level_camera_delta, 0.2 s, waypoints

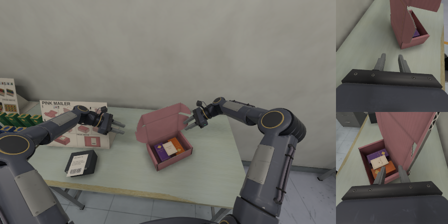R 106 584 548, -76 65 -3, -8 -5 100, 36. L -260 582 517, 73 66 17, 14 10 -99, 36. Base. Camera 757, 0 66 75, 100 0 0

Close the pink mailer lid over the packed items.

R512507477490532485498 L489498497504499510467
